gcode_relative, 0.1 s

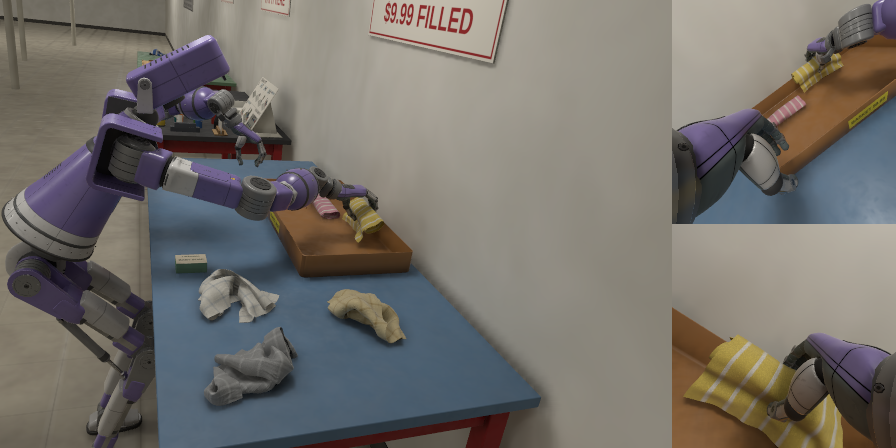R 790 -36 85, 51 3 -86, 86 0 51, 49, tips 16 15 124, 21 80 125, 4 78 125, -13 76 122. L 456 245 162, -1 -7 -100, -99 13 0, 39, tips 15 -20 124, 21 -74 125, 4 -74 125, -13 -74 122. Base. Camera 105 -1541 694, 34 86 -37, 94 -32 12

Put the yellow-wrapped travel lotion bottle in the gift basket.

T1 G91 G1 X0.3 Y0.1 Z-0.9 A0.0 B0.0 C0.0 S34.5
